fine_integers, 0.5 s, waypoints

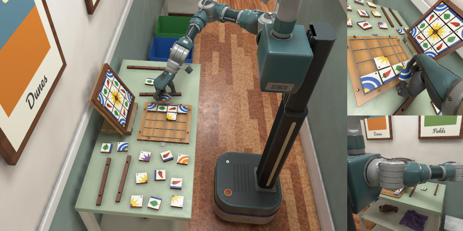R 500 13 54, -9 11 -99, 78 63 0, 24, tips 16 20 106, 16 74 107, 7 44 63, -10 42 56, -22 42 51. Base. Camera 349 1054 1105, 7 -66 -74, -99 -10 0
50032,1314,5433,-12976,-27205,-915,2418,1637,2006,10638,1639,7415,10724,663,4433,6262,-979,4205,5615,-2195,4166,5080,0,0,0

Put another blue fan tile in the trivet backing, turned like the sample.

54362,14639,4624,-18551,-23867,-1367,926,1648,2952,10429,1749,6435,10428,663,4384,6328,-989,4223,5601,-2163,4168,5070,4,17,-1
